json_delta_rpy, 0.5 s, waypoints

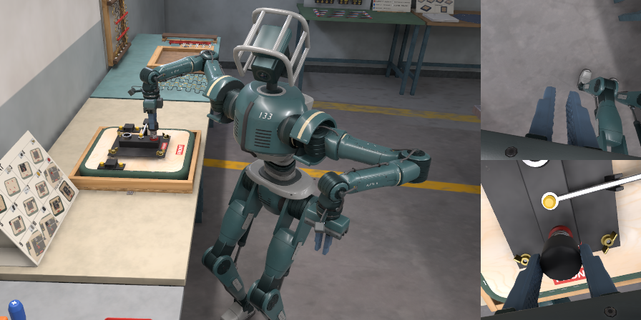R 185 -500 190, -1 1 -100, -72 -69 0, 42. L 295 453 187, -1 -1 -100, 11 -99 1, 14. Base. Camera 1181 964 1030, -63 -60 -50, -71 71 4

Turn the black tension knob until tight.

{"right": {"rotation": {"roll": 0.0, "pitch": 0.0, "yaw": -1.0}, "grip": 0.48}, "left": {"position": {"x": 0.2, "y": 0.1, "z": 0.0}}, "base": {"forward": 0.1, "left": 0.0, "turn_left": 0.0}}
